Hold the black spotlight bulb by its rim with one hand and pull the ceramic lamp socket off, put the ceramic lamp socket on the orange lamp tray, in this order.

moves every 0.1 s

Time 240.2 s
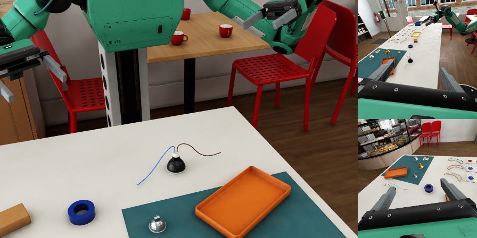C531 R428583420570536438433502426110e331618502 L552572493424531443449526582110e602615595

R500499501500500500460 L500499501500500500465
R504501501500498501460 L497502497
R511504501500495502460 L492507490502500499500
R519507501500492502462 L487513482503501499500
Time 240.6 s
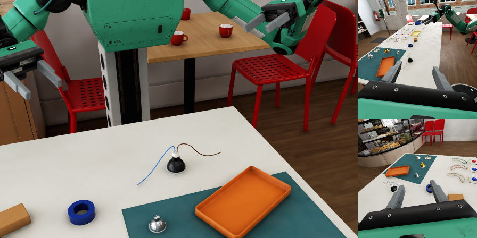C531 R431584420572537442437501422052e332618500 L550575490424533444450525583075e601615593

R526510501501489503500 L482518475504501499500
R531512501501487505500 L478521471505500498500
R534513502501486505500 L477523468505500498500
R535514503501485505500 L476525467505501498500
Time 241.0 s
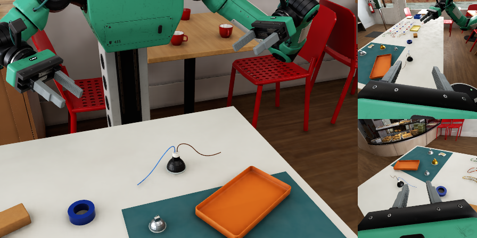C531 R446590420580543458454499411042e336616491 L540585476424538448451519585075e599617580

R535515503500484505500 L476525467505501498500
R534515503500484505500 L476525467505500498500
R534516503501485505500 L475526468506500498500
R534516503501485505500e533508478 L475527468506501498500
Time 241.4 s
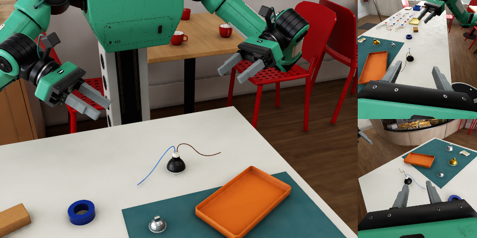C531 R461598421583550478476497403042e348617481 L529596460424545453453513587075e594620565

R533517503501485505500 L476526469505501498500
R532518504501485505500 L476526469505500498500
R531518504501485505500 L475528470505500497500e477505468
R530519504501486505500 L474528471505501497500
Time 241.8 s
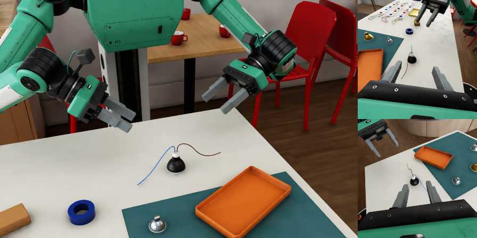C531 R475606422582557498499498400042e362619472 L519609446425551458455507589075e585622551

R530521505500486505500 L474529471506501498500
R526521505500486505500 L476528475505500498500
R522519505501487505500 L479526480504500498500
R516516505501490504500 L483521486503500499500
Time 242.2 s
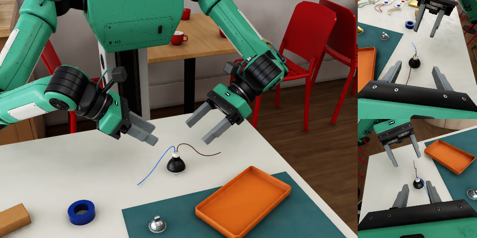C531 R486616424576563515520500402042e375619467 L509621435426556463456502590075e576623540

R510512505500494502500 L488516492503500499500
R505507504500496501500 L493510497
R502502502
hold
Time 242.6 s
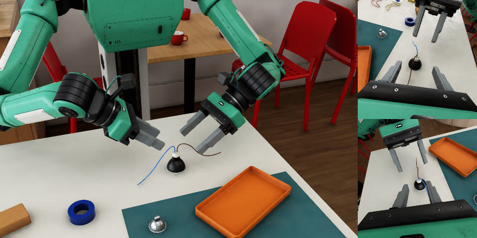C531 R488619425575564519525500403042e378619466 L506625433426557464456500590075e573623537

hold
L500499501
hold
hold
R500498501 L500498502
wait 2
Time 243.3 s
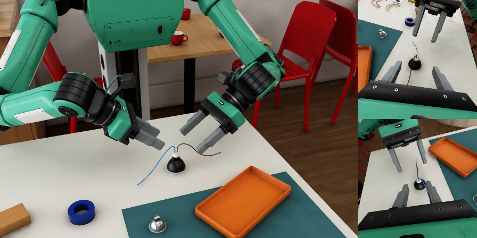C531 R488619425575564519525500403042e378619466 L506625433426557464456500590075e573623537

L499500501
L495505498
L491511495
L487516493
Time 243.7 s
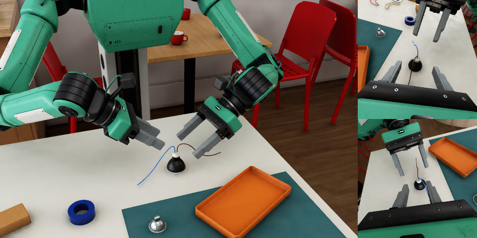C531 R488619425575564519524500403042e378619466 L503628431426557464456500590075e571624537

L485518492
L486517493
L487515495
R500498502 L490512497
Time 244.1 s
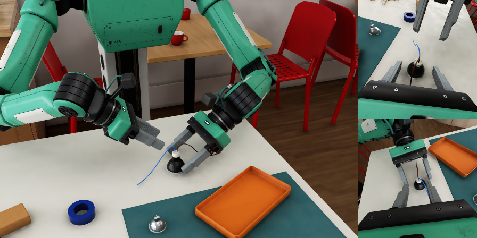C531 R488619425575564519525500403042e378619466 L497636428426557464456500590075e566626534

L494508498
L498506499
L500505501
L500502501
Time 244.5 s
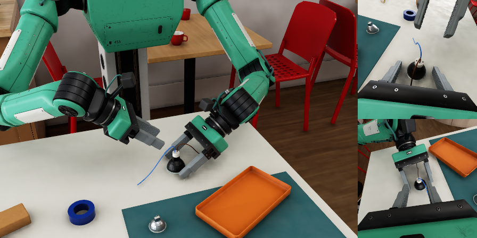C531 R488618425575564519525500403042e378619466 L496638427426557464456500590075e565627534

L500502501
hold
hold
R505502500 L500501501500500500491
R511505500
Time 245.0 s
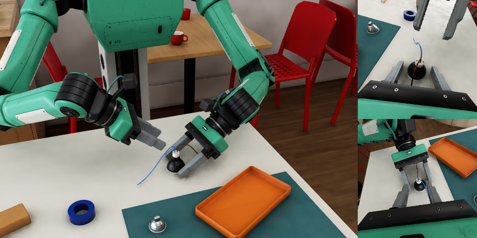C531 R490619425575564519525500403042e379620465 L496638427426556464456500590066e564627534

R514508501 L500501502500500499491
R515510502
R514511502 L501501501500500500491
R514512502499501500500
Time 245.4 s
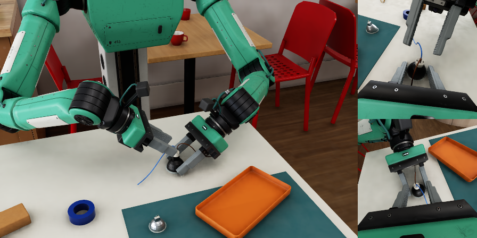C531 R496624425575564519524500403042e384621465 L496638427426556464456500590050e565627534

R512512503e511507503 L500501500499500499491
R509511504e509507504
R506508505e506505502
R503505505e503503501
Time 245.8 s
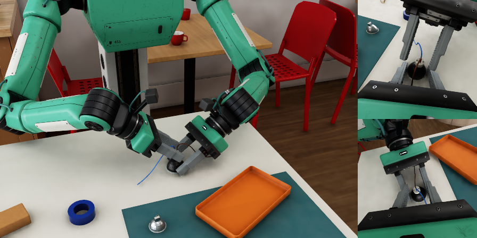C531 R500629427575564518524500403042e387624467 L496638427426556464456500590049e564627534

R501502503e502501501
Re502500500
hold
L501501501
R500499501500500500460
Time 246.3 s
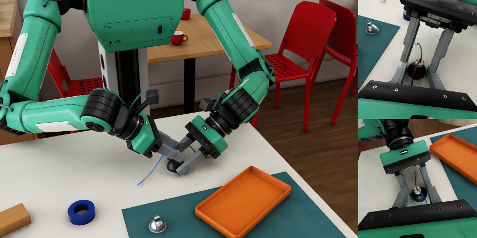C531 R500629427575564518524500403042e387624467 L496638427426556464456500590049e565627534

R500499501500500500460
R500499501500500500470
hold
hold
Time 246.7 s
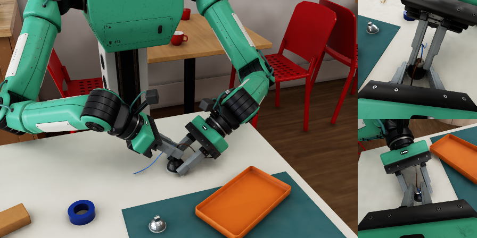C531 R500629427575564518524500403016e387624467 L496638427426556464456500590049e565627534

R500498500 L500502501
R500496500
R500494500 L500504501
R500491500
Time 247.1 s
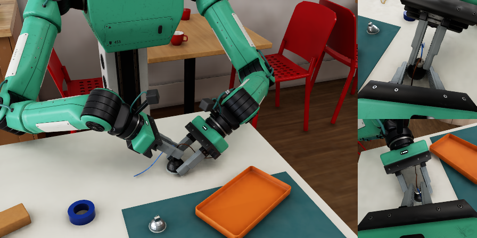C531 R500629427574564518524500403016e387624467 L496638427426556464456500590049e564627534

R500489501
R499489501
R500492501 L500502502
R500491500 L500501502
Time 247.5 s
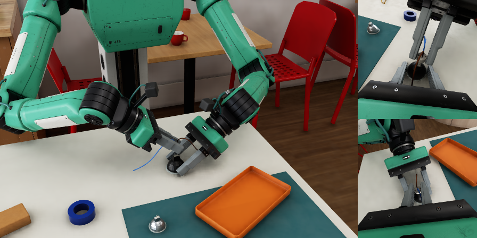C531 R500625427575564518524500403016e387623466 L496638427426556464456500590049e564627534

R500494501
hold
hold
R500499501
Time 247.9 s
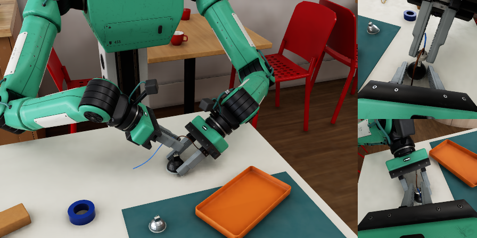C531 R500624427575564518524500403016e387622466 L496638427426556464456500590049e565627534

hold
hold
hold
L500499501500500500500
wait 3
R493498498 L500499502500500500526
R486496494
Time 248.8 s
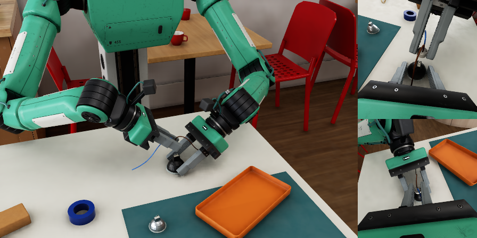C531 R498623426575564518524500403016e386622465 L496638427426556464456500590061e565627534

R480492490 L502498503
R479488487500501500500 L506494504
R490482482 L513487507
R506479478500501500500 L519481510
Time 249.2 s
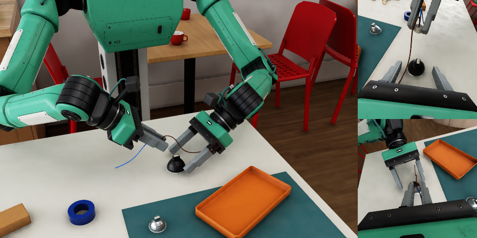C531 R492617418575564517523500403016e383618464 L500635429426557464456500590075e567627535

R526480478500502500500 L525476512
R541486480 L527472514
R548492482499502499500 L528470514
R549498482499502499500 L527470514
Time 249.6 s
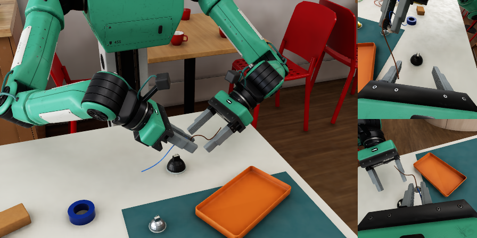C531 R510612409576563516521500402016e399611457 L512623435426557463456500590075e576623540

R547504483500502499500 L523472512
R546510483500502499500 L520475510
R542521483499502499500 L515481508
R536529485499502500500 L510487506
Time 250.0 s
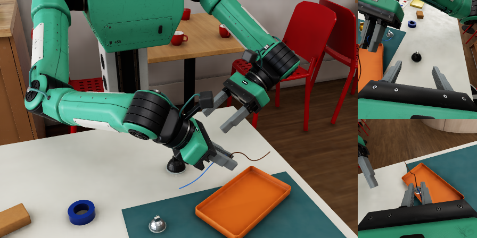C531 R529619401577562515519500402016e419606456 L520613439426556464456500590075e583618542

R524533489500503500500e533500507 L504493503
R513534494
R506528498499501499500
R501518499499501499500
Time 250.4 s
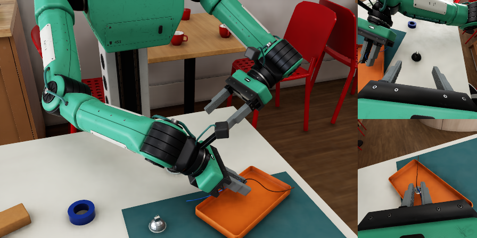C531 R535632398578562513516500401016e428607459 L521612439426556464456500590075e583617543

R499508501
hold
R499499501
L499499501
R500499501
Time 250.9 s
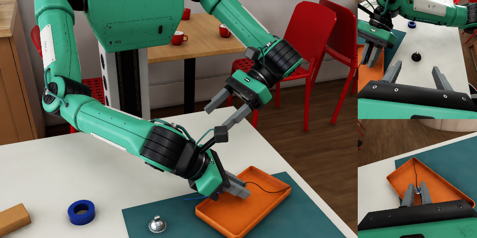C531 R535634398578562513516500401016e428608459 L521612439426556464456500590075e583617543

hold
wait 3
R499500501 L499499501
R499502501
R499504501
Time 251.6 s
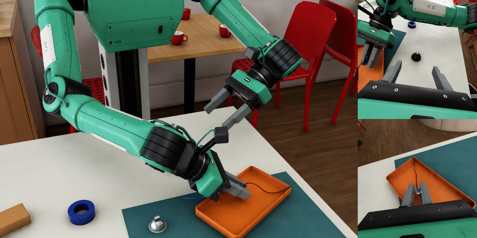C531 R535635398578562513516500401016e428608459 L521612439426556464456500590075e583617543

R499505501 L499499501
R499505501
R499504501
R499504501
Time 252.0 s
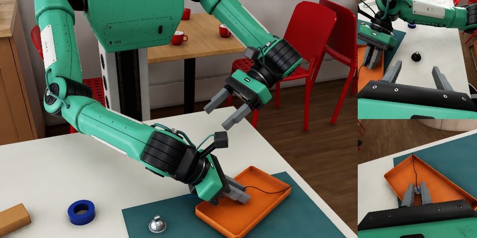C531 R535637398578562513516500401016e429609460 L521612439426556464456500590075e583617543

R499504502
R499499501
hold
hold
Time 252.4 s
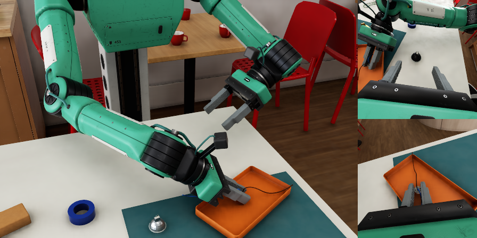C531 R535637398578561513516500401016e429609460 L521612439426556464456500590075e583617543

hold
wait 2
R499499502500500500517
R499498502
hold
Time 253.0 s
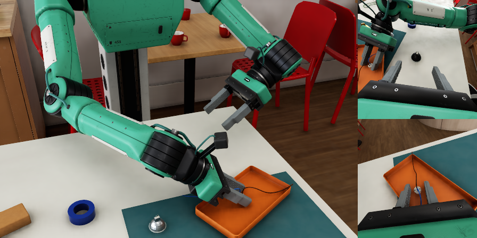C531 R535637398578562513516500401033e428609460 L521612439426556464456500590075e583617543

hold
R497498501
R492497500
R486494499
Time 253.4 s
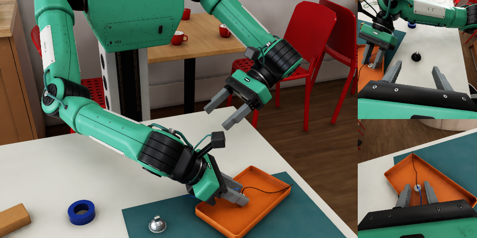C531 R533637398578562513516500401033e427609460 L521612439426556464456500590075e583617543

R478487497
R472480496
R469473497
R470467497
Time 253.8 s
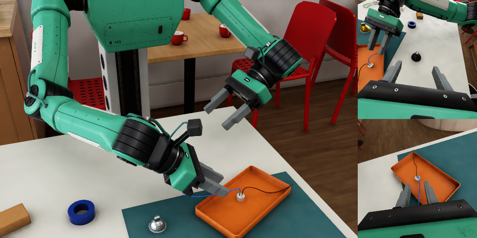C531 R521627396578562512516500401033e417610457 L521612439426556464456500590075e583617543

R472463497
R476463497
R482470498
R489479500
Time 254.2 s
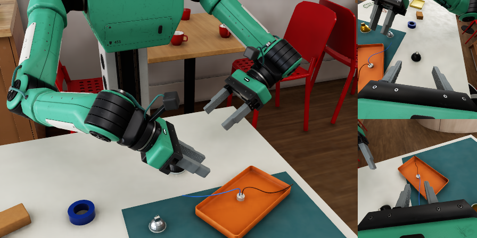C531 R511613394578561512516500401033e408605454 L521612439426556464456500590075e583617543

R495489501
hold
hold
hold
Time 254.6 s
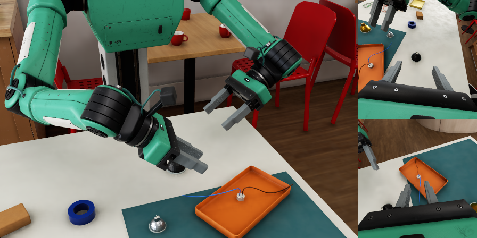C531 R511612394578561513516500401033e408604453 L521612439426557464456500590075e583617543

hold
hold
hold
hold
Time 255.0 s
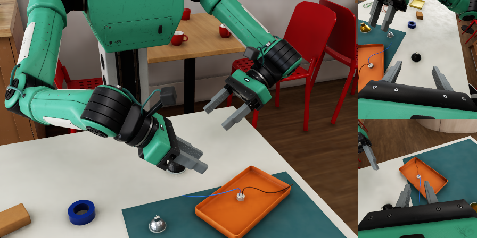C531 R511612394578561513516500401033e408604453 L521612439426556464456500590075e583617543

done
